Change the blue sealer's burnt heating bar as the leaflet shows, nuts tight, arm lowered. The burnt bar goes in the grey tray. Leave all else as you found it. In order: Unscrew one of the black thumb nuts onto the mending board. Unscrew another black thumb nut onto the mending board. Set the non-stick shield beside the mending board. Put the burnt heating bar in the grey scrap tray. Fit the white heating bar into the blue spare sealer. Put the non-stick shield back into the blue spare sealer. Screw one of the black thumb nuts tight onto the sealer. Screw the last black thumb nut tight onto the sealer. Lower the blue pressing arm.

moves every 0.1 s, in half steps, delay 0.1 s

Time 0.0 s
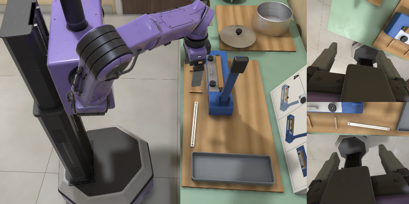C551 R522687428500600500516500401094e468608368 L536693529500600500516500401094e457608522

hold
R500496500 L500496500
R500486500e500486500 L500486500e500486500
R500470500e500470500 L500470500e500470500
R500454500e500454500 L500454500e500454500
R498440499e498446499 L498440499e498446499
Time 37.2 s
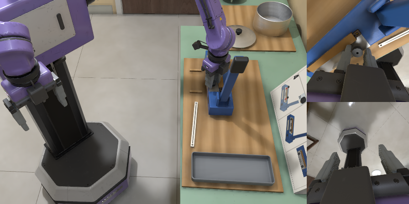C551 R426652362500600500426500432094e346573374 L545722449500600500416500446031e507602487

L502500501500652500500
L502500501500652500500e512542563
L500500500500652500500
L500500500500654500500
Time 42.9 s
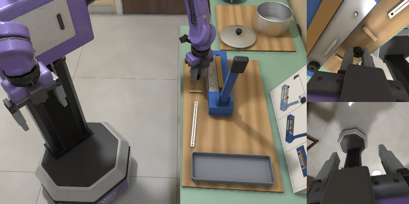C551 R426652362500600500426500432094e346573374 L532730464500600500409500457022e506600494

L496540505
L497526501
L500516500
hold
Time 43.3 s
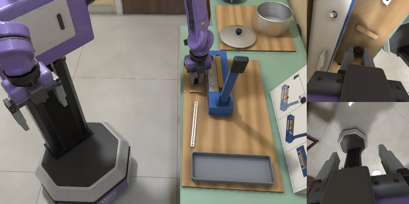C551 R426652362500600500426500432094e346573374 L531737465500600500402500478022e509606495

hold
hold
hold
L498500499500500500511
hold
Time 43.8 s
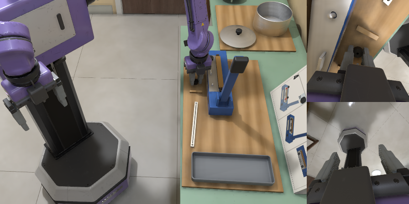C551 R426652362500600500426500432094e346573374 L531737465500600500402500478022e509607494

hold
hold
L500492500e499498510
L500480500
L501460503
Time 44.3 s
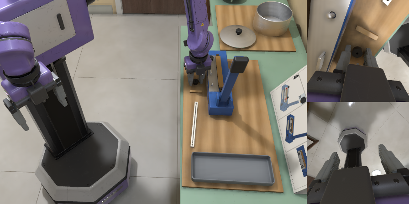C551 R426652362500600500426500432094e346573374 L531737465500600500402500478033e509607494

L504434506
L510410514500502500503
L519388524
L531392540
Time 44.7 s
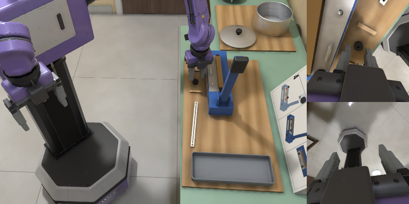C551 R426652362500600500426500432094e346573374 L532728466500600500402500478036e505601499

L546412558
L556448572e473484543
L562482578e491498520
L558502571e504506501
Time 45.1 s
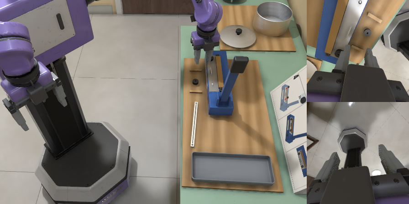C551 R425652362500600500426500432094e346573374 L538713474500600500402500479036e498594510

L546510556e507508498
L530508536e506506496
hold
L506500508
